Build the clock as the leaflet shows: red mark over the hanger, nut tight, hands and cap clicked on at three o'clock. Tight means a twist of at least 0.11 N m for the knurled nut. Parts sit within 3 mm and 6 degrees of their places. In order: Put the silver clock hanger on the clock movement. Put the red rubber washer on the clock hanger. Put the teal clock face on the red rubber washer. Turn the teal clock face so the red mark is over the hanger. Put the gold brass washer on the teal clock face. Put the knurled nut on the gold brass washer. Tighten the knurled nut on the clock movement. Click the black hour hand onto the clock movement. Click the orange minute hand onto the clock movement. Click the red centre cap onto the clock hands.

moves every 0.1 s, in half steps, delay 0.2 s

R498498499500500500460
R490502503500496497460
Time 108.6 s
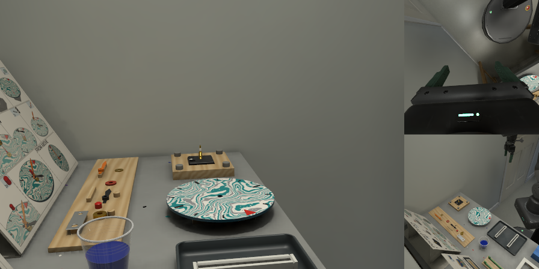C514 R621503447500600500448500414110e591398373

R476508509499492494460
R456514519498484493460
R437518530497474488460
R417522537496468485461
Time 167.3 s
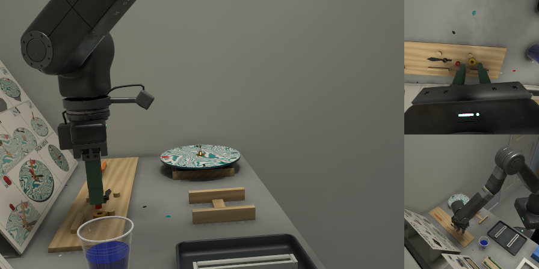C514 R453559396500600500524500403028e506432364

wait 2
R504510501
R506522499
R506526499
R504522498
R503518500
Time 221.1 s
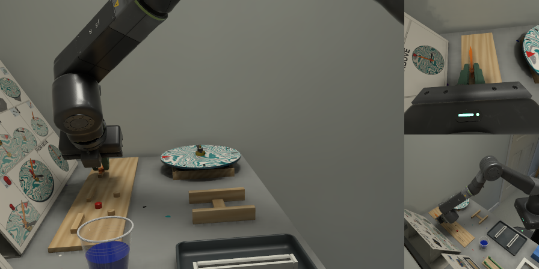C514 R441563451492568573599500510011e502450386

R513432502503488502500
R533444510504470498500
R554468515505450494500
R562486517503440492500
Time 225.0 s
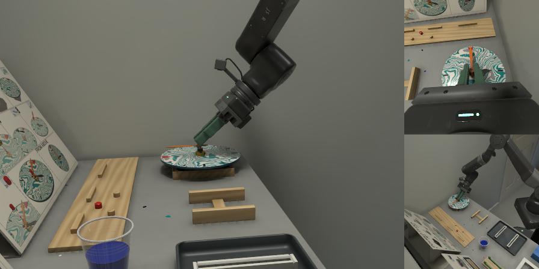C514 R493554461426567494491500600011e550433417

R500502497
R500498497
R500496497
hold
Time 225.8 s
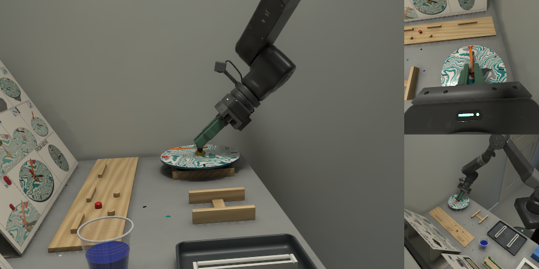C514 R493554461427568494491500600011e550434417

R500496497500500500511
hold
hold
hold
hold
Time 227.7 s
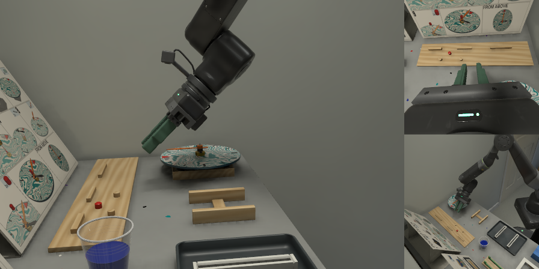C514 R464548426430570487481500598022e533424396

R440506420500494497500
R450514433500494500500
R470528457
R486536479500498500500
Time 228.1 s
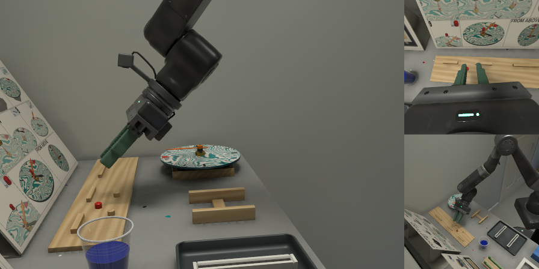C514 R451550408431571483476500597022e524425387

R495532494
R501522498
hold
R503502500
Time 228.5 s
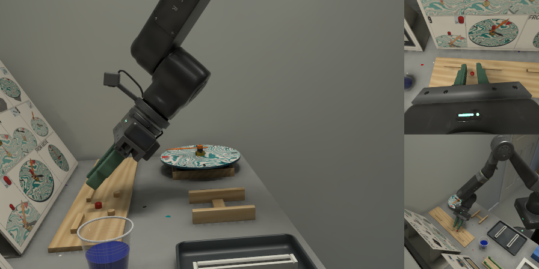C514 R449556406432571483476500597022e520429388

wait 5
R503498500
hold
hold
hold
hold
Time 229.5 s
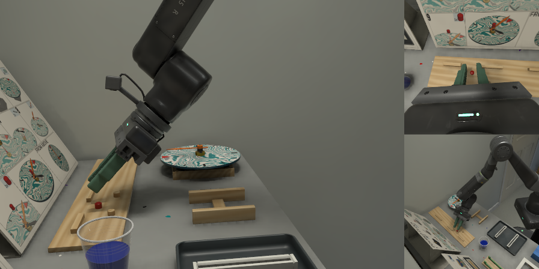C514 R449557406432571483476500597022e520430389

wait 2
R502510497
R502522497
R501526498500502500500
R501524498
R501518498
R501512498
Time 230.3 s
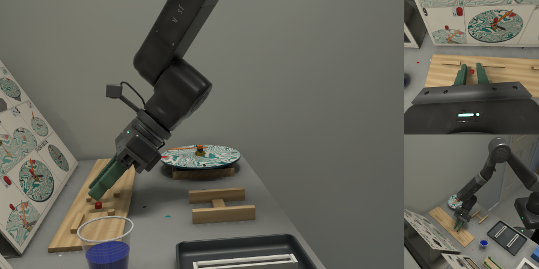C514 R449562405432571483476500597022e517434391

R503506500
hold
hold
R501498498500500500478
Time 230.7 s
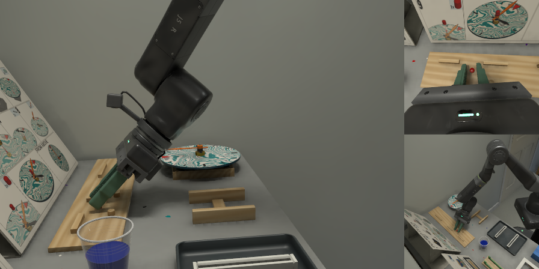C514 R449564406432571483476500597022e517435391

hold
hold
hold
hold
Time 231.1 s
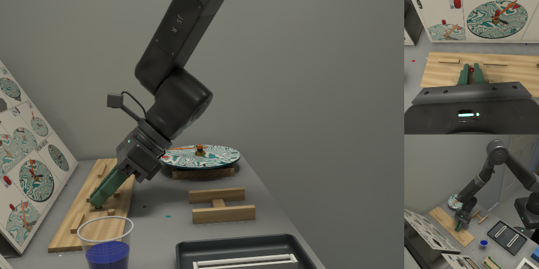C514 R449564405432571483476500597011e517435391

hold
R501484498
R501464498
R503442500
R508428509500502500500
R531438538500514500500
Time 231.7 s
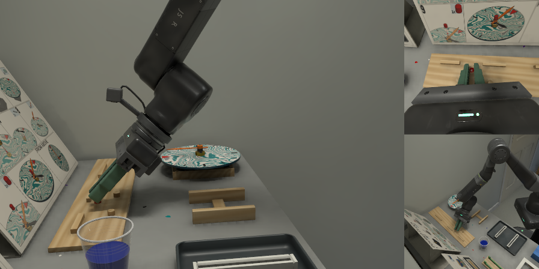C514 R449559405432571483476500597011e520430388

R556460572500524500500
R570482590500528500500
R573494595500532500500
R576498595502534501500
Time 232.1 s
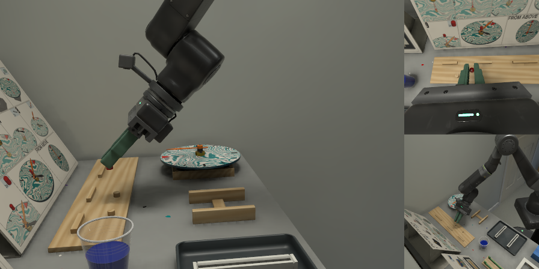C514 R456548414430571490486500599011e528423388

R576498595502532501500
R576500595500532500500
R573500592500532500500
R567500583501528498500
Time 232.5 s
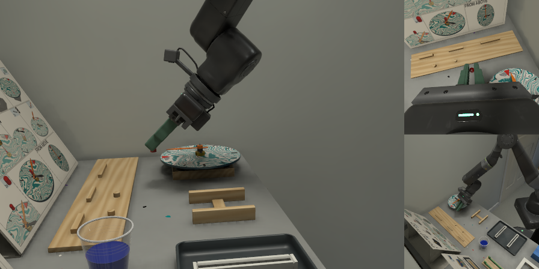C514 R475548438430570509513500599011e541422399

R559500572501524498500
R547500558500520500500
R536504545500516500500
R522508527501510498500
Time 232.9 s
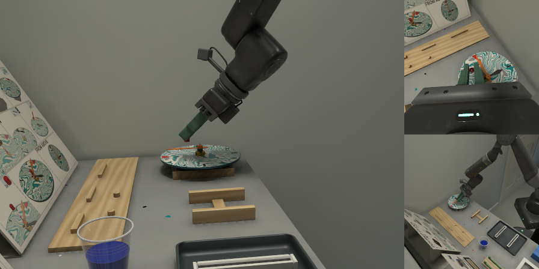C514 R489548456433571523533500594011e548422404

R510510510
R504506501502502501500
hold
R502498497500500500500
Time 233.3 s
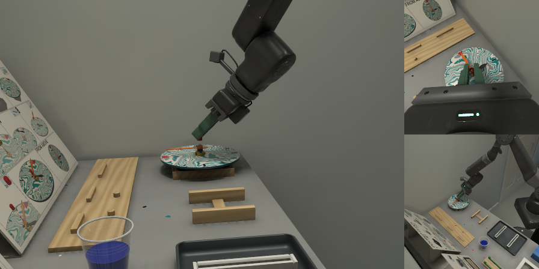C514 R493550461435571527539500592011e549424406

R500498497
hold
hold
hold
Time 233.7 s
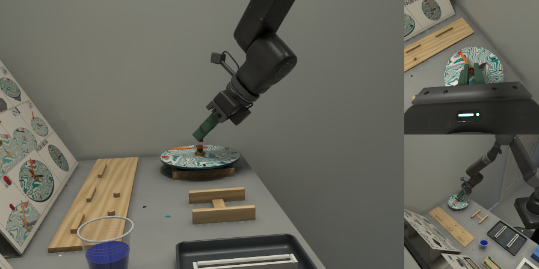C514 R493550461435571528539500592011e549424407

hold
R501498496
hold
R500498497
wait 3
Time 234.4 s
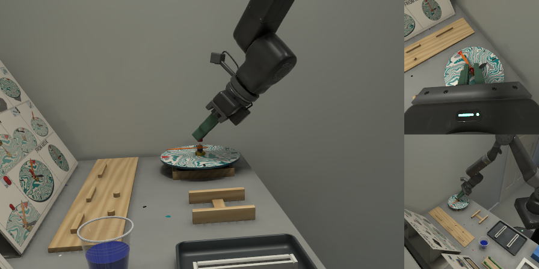C514 R493550461435571528539500592011e549424407

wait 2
R501500498
R500504500
R499508502
R500510500
R500510497
R500508497
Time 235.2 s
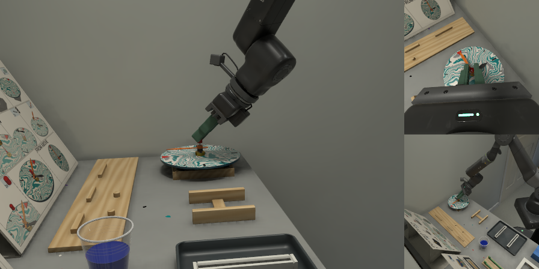C514 R493552462435571528539500592011e548425408

R500512497
R500508497
R500502497
R500498497
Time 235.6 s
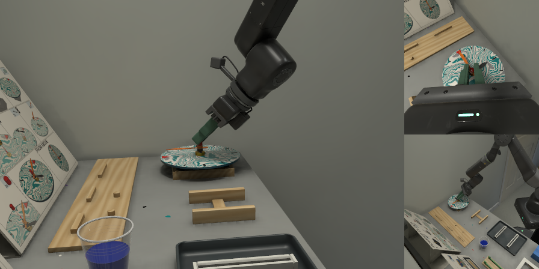C514 R493553462434570528539500592011e548426409

R500496497
hold
hold
hold
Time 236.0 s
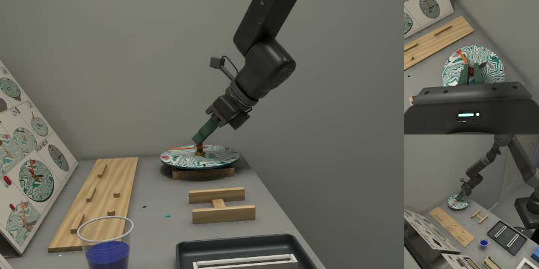C514 R493553462435571528539500592011e548425408

hold
R501498498500500500515
R501498498500500500511
hold
hold
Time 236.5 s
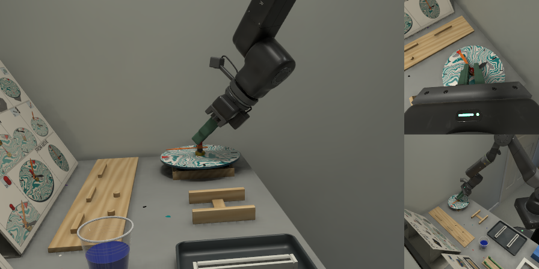C514 R493553462435571528539500592011e548425408

hold
hold
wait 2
R500480497
R501460496500500500540
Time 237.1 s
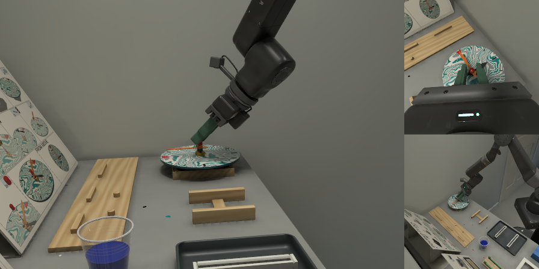C514 R493552462435571528539500592022e548425408

R509440484500500500540
R518426473500500500540
R527422460500500500540
R536430449500500500540
